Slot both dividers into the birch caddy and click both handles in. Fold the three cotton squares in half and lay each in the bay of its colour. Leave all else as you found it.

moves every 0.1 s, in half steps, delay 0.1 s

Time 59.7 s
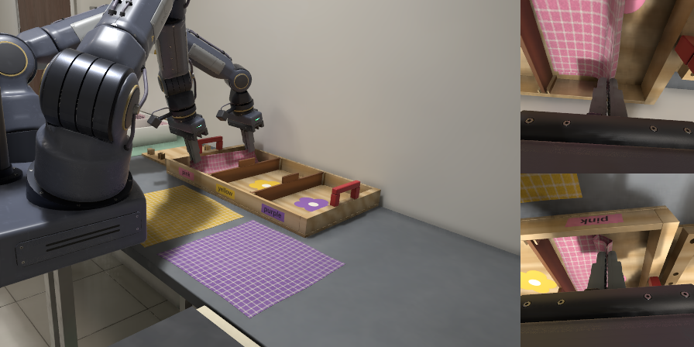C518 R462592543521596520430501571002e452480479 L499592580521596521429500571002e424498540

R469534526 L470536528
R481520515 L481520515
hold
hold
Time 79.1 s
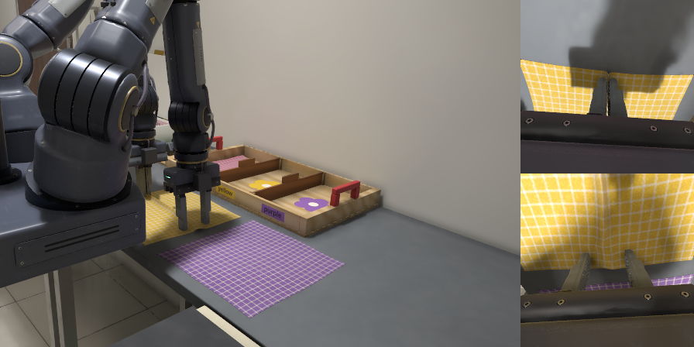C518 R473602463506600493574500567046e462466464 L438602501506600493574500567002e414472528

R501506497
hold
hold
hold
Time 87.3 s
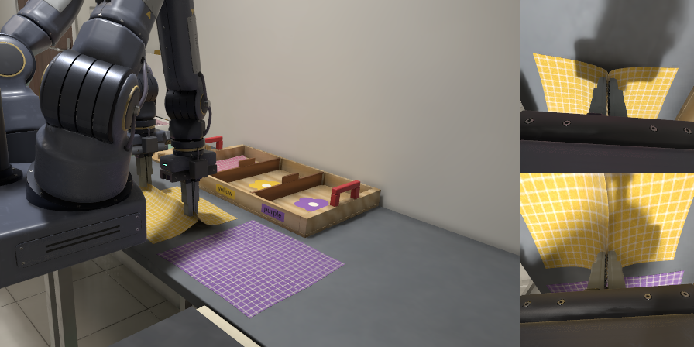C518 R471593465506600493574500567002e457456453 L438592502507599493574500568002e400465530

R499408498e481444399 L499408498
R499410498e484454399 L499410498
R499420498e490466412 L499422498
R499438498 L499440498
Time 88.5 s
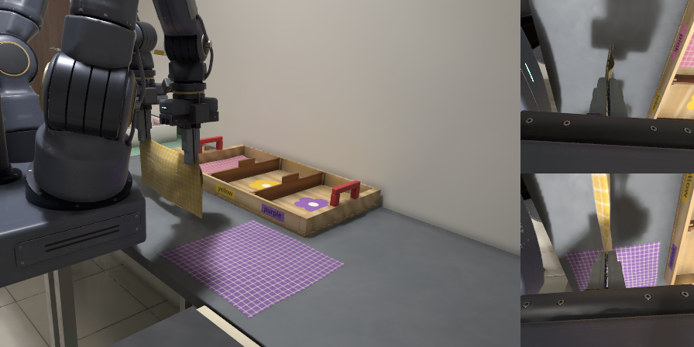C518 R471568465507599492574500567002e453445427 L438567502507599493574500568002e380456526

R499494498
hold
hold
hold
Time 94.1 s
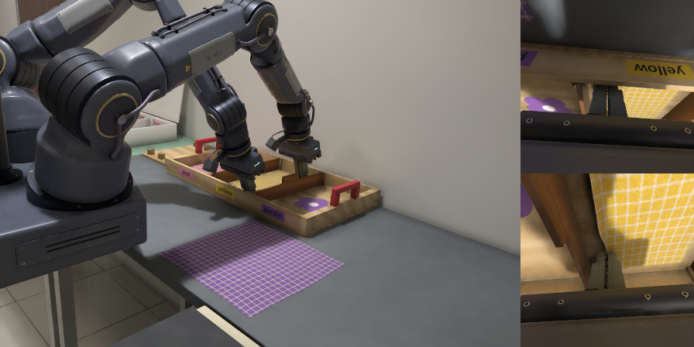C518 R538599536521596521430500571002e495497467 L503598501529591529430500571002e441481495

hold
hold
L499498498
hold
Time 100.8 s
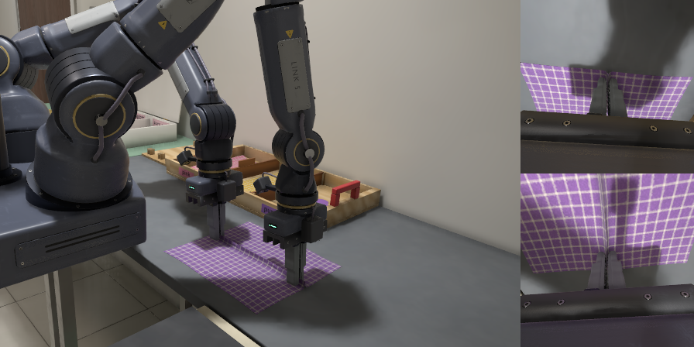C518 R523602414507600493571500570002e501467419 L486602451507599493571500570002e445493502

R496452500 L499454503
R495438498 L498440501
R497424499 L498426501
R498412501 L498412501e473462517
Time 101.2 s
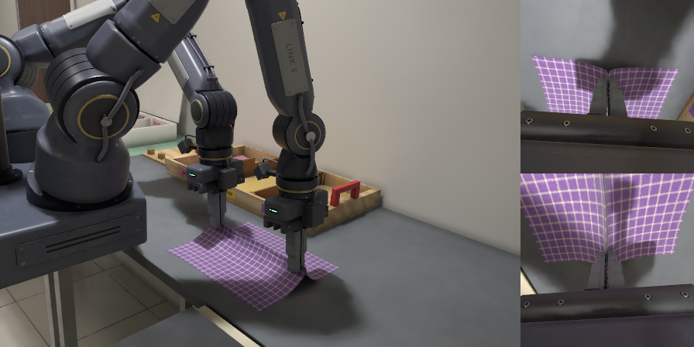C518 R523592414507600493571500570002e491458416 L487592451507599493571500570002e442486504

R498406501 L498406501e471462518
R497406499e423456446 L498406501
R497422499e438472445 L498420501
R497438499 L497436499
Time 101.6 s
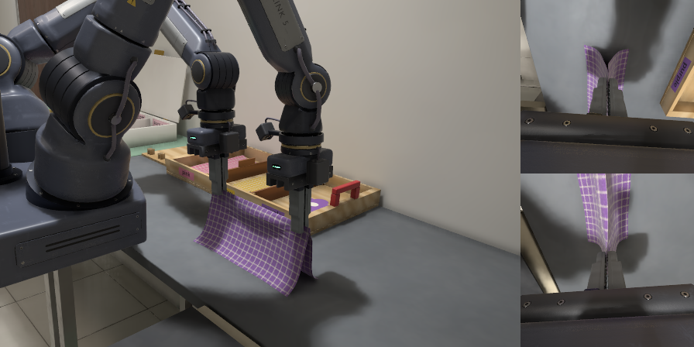C518 R523575414507600493571500570002e479450408 L487576452507599493571500570002e437480507

R497464499 L497464499
R497486499 L497488499
hold
hold
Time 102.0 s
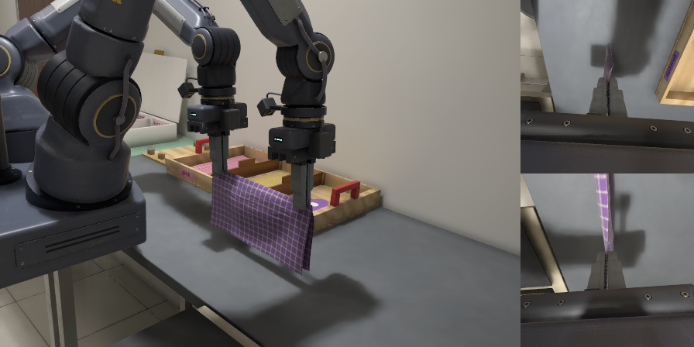C518 R523567414507600493571500570002e472448402 L487567451507599493571500570002e434476508

R498498501
hold
L498498501
hold
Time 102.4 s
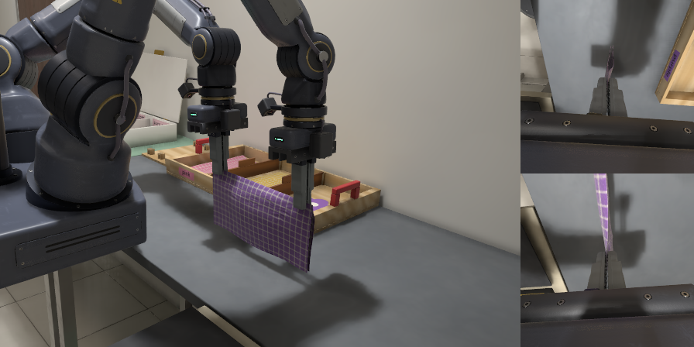C518 R523567414507600493571500570002e472448402 L487567451507599493571500570002e434476508

hold
hold
hold
hold
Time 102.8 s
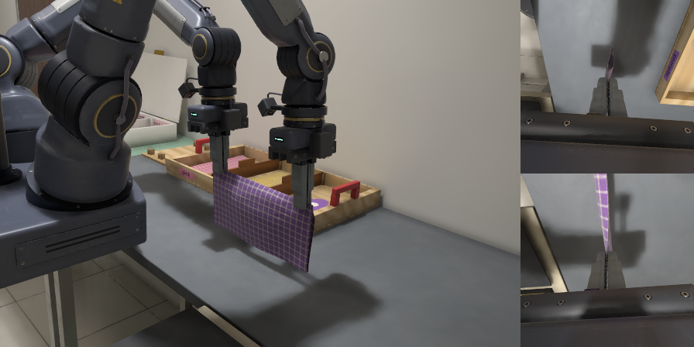C518 R523567414507600493571500570002e472448402 L487567451507599493571500570002e434476508

hold
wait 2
R508490523499492498500 L498492508500490500500
R520482546500480496500 L497482520501480497500
R533472573500470496500 L498472530500470496500
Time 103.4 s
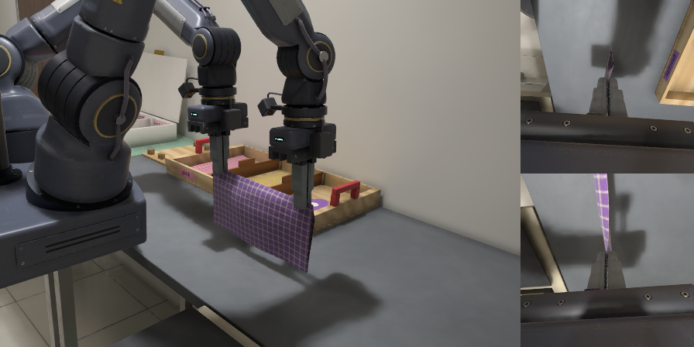C518 R525566416508599493569500573002e472448403 L487566452507599493568500573002e432475508

R538466586500464496500 L499466535500466496500
R539462597502462495500 L501464536500462496500
R540462601501460493500 L504462537502460495500
R536466599501460493500 L506468536501460493500
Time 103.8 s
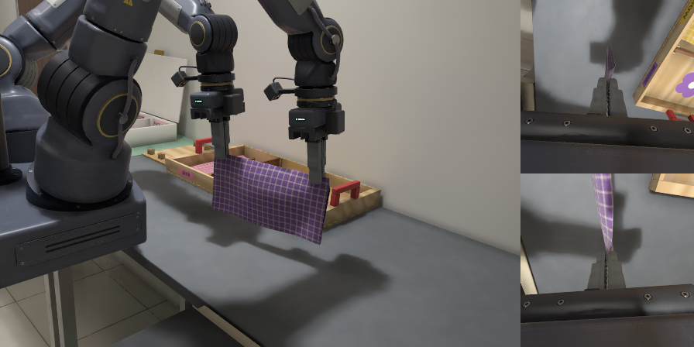C518 R533560434512599496548498588002e475449409 L487560460512599496548498588002e426469509

R534470600501460493500 L508470535501460493500
R532474601502460495500 L509474534499460494500
R529476603502460495500 L513474532500460496500
R528478601501462493500 L516478533502462495500
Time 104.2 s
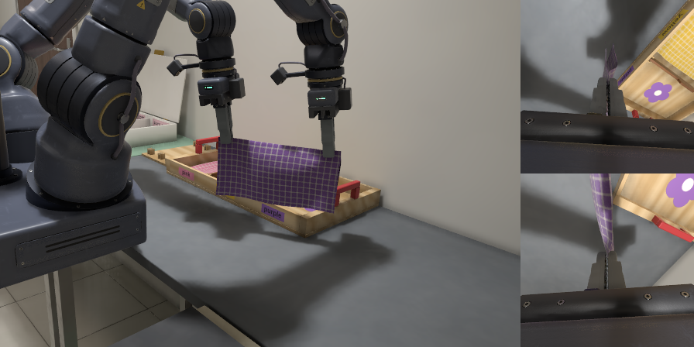C518 R540554455517599500522496598002e479451418 L490554467517598500521497598002e421464508

R525478605501460493500 L517480532502462495500
R522484602499460494500 L519486531501462493500
R519492601502460495500 L522492531499460494500e503500496
R517498602502460495500 L526498531501460493500e509506495
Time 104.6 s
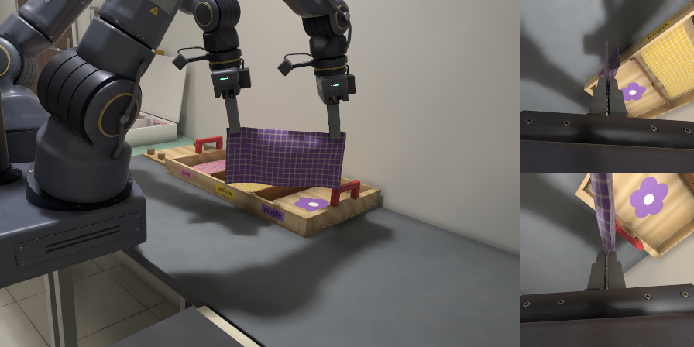C518 R545550476520598505494496600002e483455428 L494551473520598505494496600002e420463507

R514502602501462493500 L527504533502460495500e514508492
R513508602501460493500 L531508531502460495500
R510512602501460493500 L533512535499460494500
R508518598502462495500 L534518534499462494500
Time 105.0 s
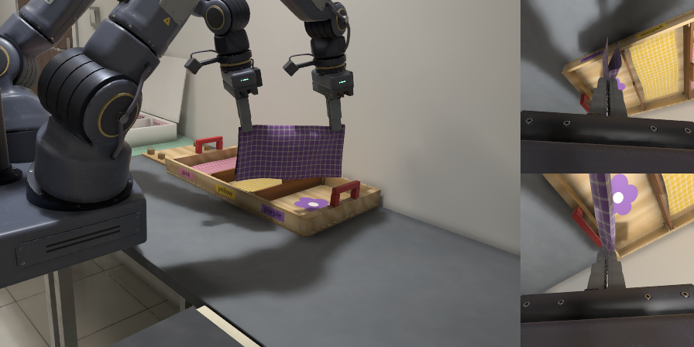C518 R549552497522597511466497594002e488463439 L500552480522597512466496594002e423465505

R505520600501460493500 L537520534501460493500
R504524598501460493500 L541524537501460493500
R502526595501462493500 L539526538501462493500
R496534584502468495500 L529536537500468496500
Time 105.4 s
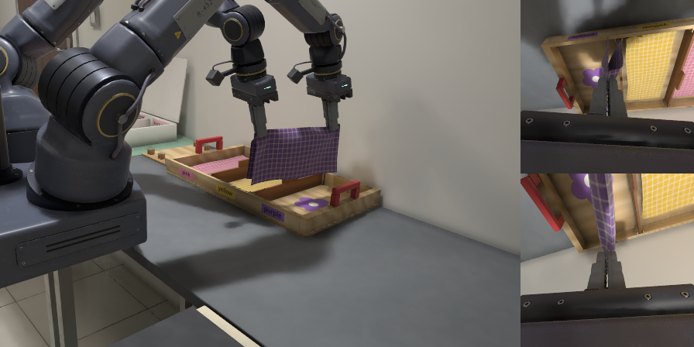C518 R550556517522596517442499581002e493474450 L508557487522596517441498581002e429469502

R488544570501474497500 L516544534500476496500
R483552548501486497500 L499552528501486497500
R483558527501494497500 L490558519
R498558501 L499560498
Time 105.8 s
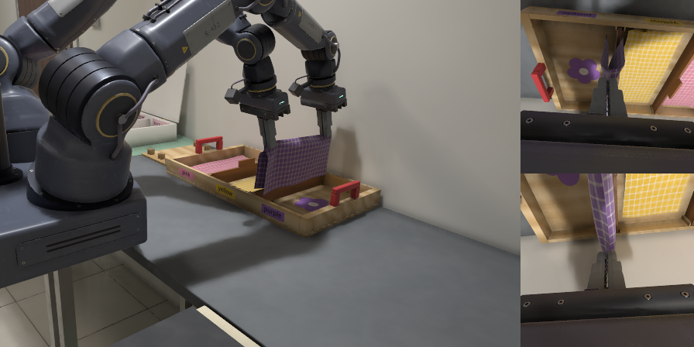C518 R548566530521596520430500571002e494482458 L511566494521596521430500571002e434473502

R518556479 L516556480
R533550464 L531550465
R535546460 L535546460
R535546460 L535546460
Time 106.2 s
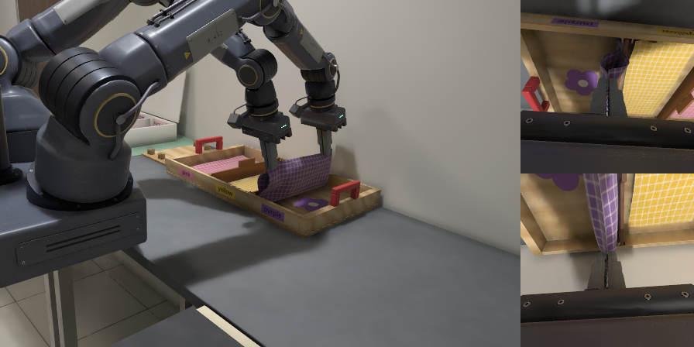C518 R552576527521595521430500571002e498486457 L515577491521596521430499571002e439479499

R535548460 L535548460
R534544463 L534546463e534558475
R534544463 L535544460e533562473
R534544463 L535544460
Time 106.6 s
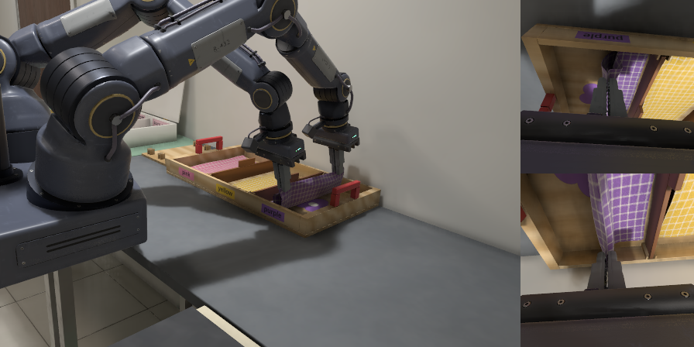C518 R560588518521596521430500571002e505492454 L523588482520596521430499571002e448493491

R536544462 L533544461
R533540464 L531542465
R527534469 L525536470
R515520482 L514520483
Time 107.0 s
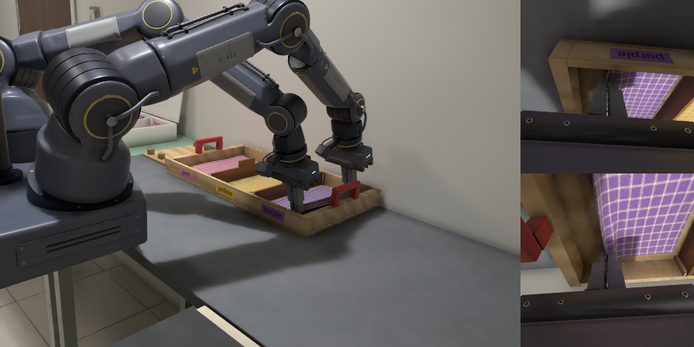C518 R568597511521596521430500571002e510498451 L531597474520596521430499571002e453505484

L503506494
hold
hold
R497498499500500500512 L497498499500498500512
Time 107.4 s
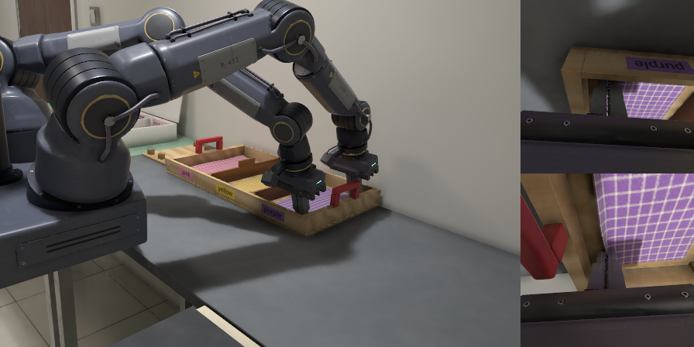C518 R569599509521595521430500571002e510499450 L532599473521596521430500571002e453507483

hold
hold
hold
L498498501
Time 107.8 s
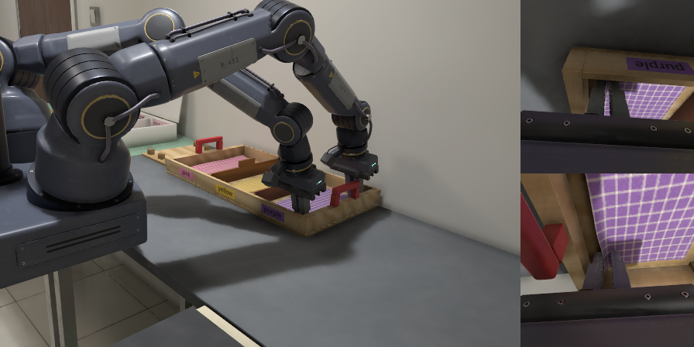C518 R569599509521596521430500571014e510499450 L532599473520596521429499571013e454507482

hold
R497492499 L498494501
R497470499 L498472501
R496442502 L498442501
R496412502 L497410499
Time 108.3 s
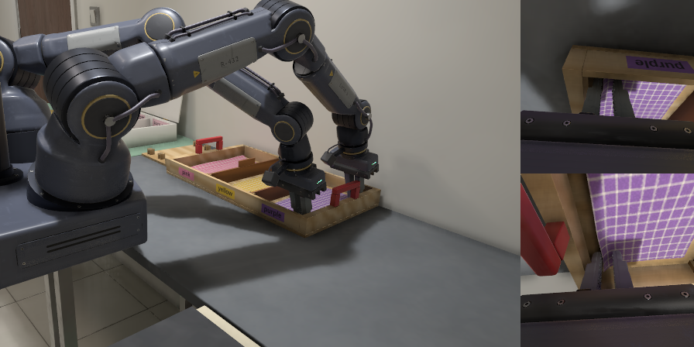C518 R569595509521596521430500571014e509496449 L532596473520596521429499571014e453504483

R495398498500500500540 L490396503500500500540
R489410492498500501540 L468404520498500501540
R480434488498500501540 L442424541498500501540e459418554
R474462482497500504540 L422446558496500502540
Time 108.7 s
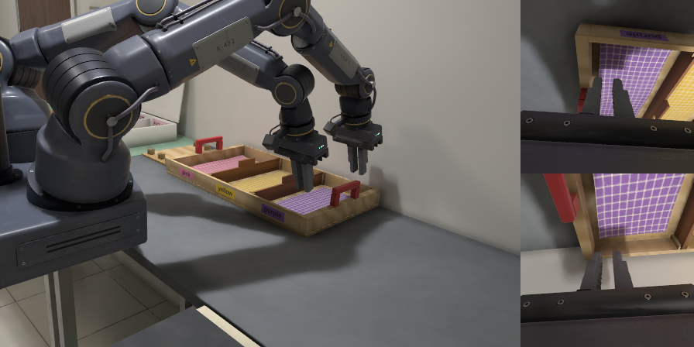C518 R568577508521596520430500571021e506485446 L528577475520596521429500571014e446488489

R470476478497500504540 L414460563497500504540
R460482472497500504527 L407466564497500504539
R450476466496500502500 L407468563497500504500
R437470455496500502500 L407468564497500504500
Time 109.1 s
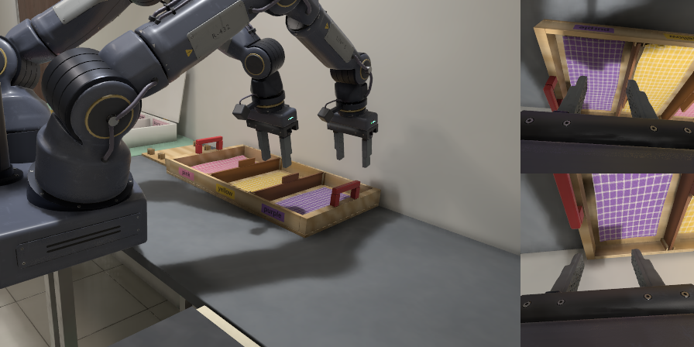C518 R561572504519596519430500571069e502477441 L511569488519596519430500571054e433473501

R425464445496500502500 L408468566496500505500
R415462440496500505500 L415470560496500505500e431460554
R411460437496500505500 L421472555496500505500e433468548
R410460435496500505500 L426474552e435472540
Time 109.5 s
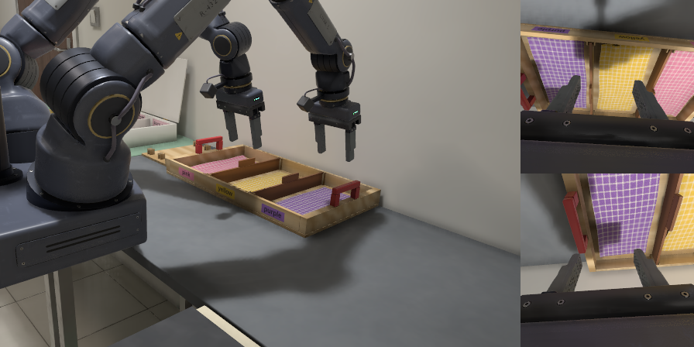C518 R546565493517597517430500571069e493463431 L494562501517597516430500571070e418463512

R414460438 L429476550497500504500
R426466447497500504500 L441478542497500504500
R443474458 L455484531
R470486478496500502500 L476492515
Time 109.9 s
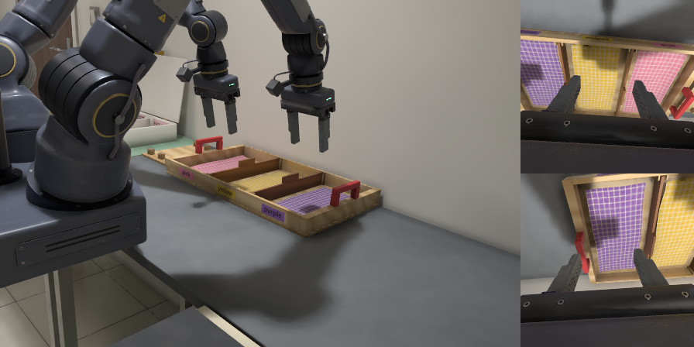C518 R530558481515598515430500571069e483454420 L480558510515598514430500571070e406459517

hold
L498498501
hold
L497498499
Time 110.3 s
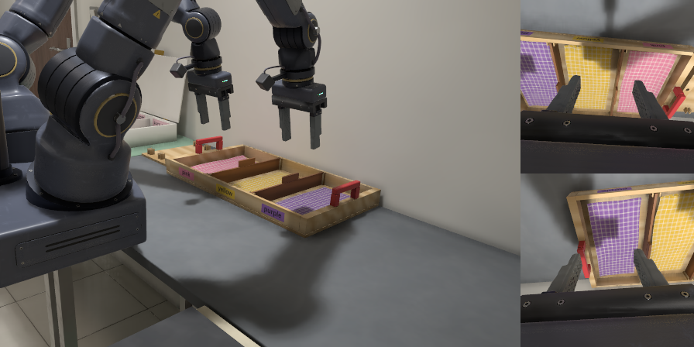C518 R528557479515598514430500571069e482453419 L479557511514598514430500571070e405458517

R497498499
hold
hold
hold
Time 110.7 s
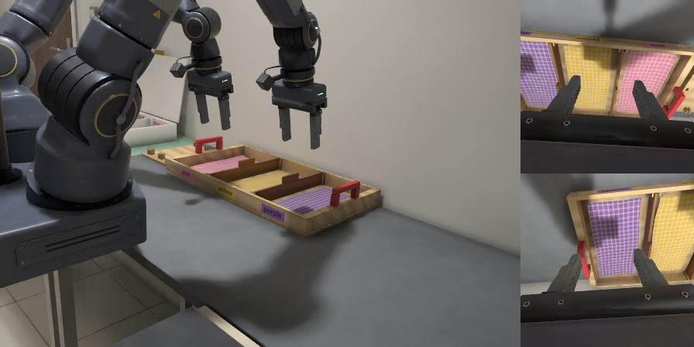C518 R528557479514598514430500571069e482453419 L479557511514598514430500571070e405458517

hold
hold
hold
hold
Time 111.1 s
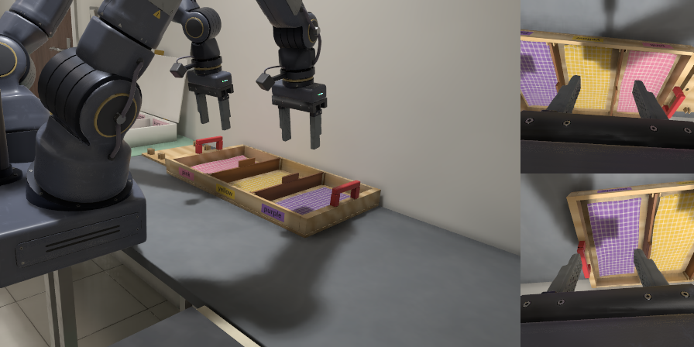C518 R528557479514598514430500571069e482453419 L479557511514598514430500571070e405458517

done
